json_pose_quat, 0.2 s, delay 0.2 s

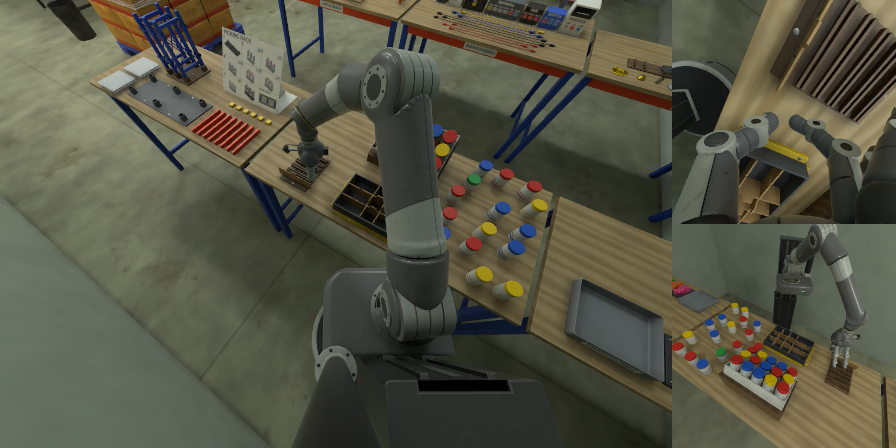R 619 248 109, 2 0 -100, 100 -9 2, 12, tips 0 -19 176, 30 125 157, 0 16 178, -30 121 160. Base. Camera 3 156 858, 45 0 -89, 0 -100 0
{"arm": {"position": [0.619, 0.248, 0.109], "rotation": [0.007, 0.737, 0.676, 0.006], "gripper": 0.012, "thumb": [0.000, -0.019, 0.176], "index": [0.030, 0.125, 0.157], "middle": [0.000, 0.016, 0.178], "ring": [-0.030, 0.121, 0.160]}, "base": [0.000, 0.000, 0.000]}

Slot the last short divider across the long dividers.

{"arm": {"position": [0.649, 0.320, 0.105], "rotation": [0.005, 0.823, 0.568, 0.003], "ring": [-0.030, 0.124, 0.157]}}
